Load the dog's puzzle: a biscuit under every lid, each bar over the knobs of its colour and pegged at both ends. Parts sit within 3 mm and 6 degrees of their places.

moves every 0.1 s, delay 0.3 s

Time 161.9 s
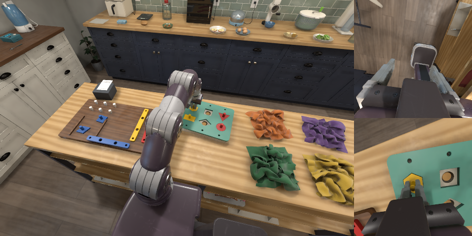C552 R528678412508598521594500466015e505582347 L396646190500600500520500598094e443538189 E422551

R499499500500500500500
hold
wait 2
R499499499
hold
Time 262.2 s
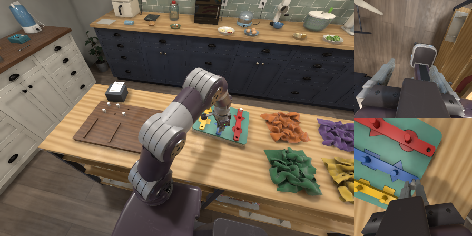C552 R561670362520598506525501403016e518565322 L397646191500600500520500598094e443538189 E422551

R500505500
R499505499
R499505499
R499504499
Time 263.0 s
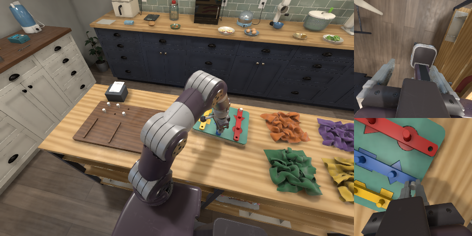C552 R561674362520598506525501403016e519567323 L397646191500600500520500598094e443538189 E422551

hold
hold
R499499499
hold
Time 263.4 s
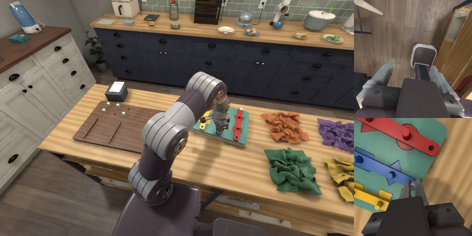C552 R561676362520598506525501403016e520568324 L397646191500600500520500598094e443538189 E422551

hold
hold
R499499499500500500520
hold
hold
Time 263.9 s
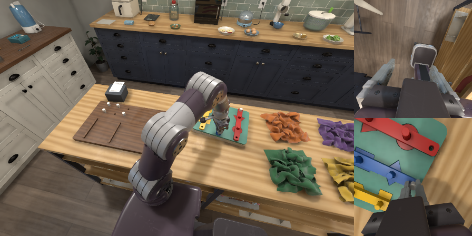C552 R561676362520598506525501403016e519568324 L397646191500600500520500598094e443538189 E422551

hold
R500497500
R499492500
R495485500500499500500
R486477502500496499500
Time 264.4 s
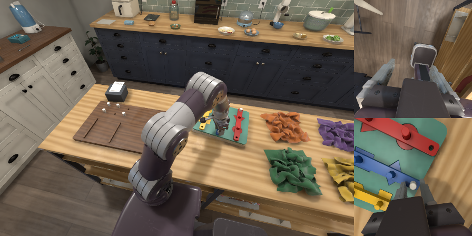C552 R561676362520598506525501403036e519568324 L397646191500600500520500598094e443538189 E422551

R474473505501493499500
R460478509501490499500
R450485512500487499500
R446490513500486498500
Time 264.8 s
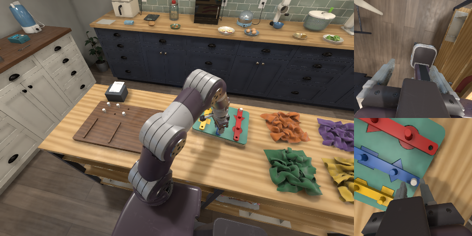C552 R558669363520598507528501404036e514562321 L396646191500600500520500598094e443538189 E422551

R445493513501485499500
R446496513501485499500
R445498513501485499500
R445499513501485499500
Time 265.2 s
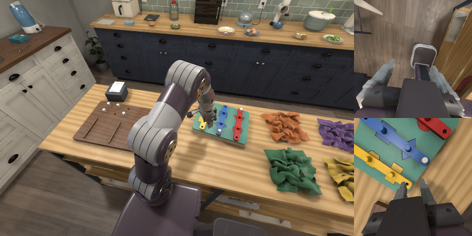C552 R538663368522597511545500411036e502556320 L397646191500600500520500598094e443538189 E422551

R445499513501485500500
R445499513501486500500
R444500513501486500500
R444500513502485500500
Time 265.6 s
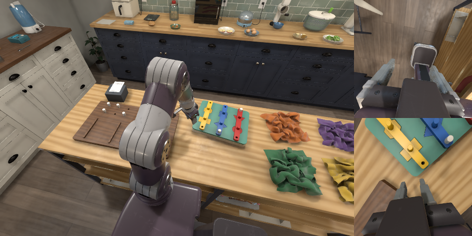C552 R516663373521596517563500422036e491555320 L397646191500600500520500598094e443538189 E422551

R444500513502485500500
R445499513502485500500
R444500513501485500500
R444500513501485500500
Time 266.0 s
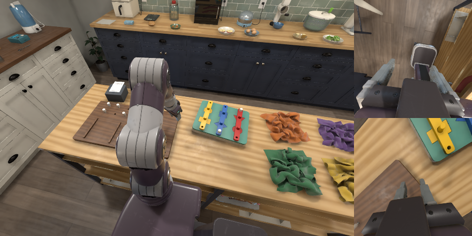C552 R493663379518596522577500437036e481555321 L397646191500600500520500598094e443538189 E422551

R444500513502485500500
R444499513502485500500
R444499512502484500500
R445499512502485500500
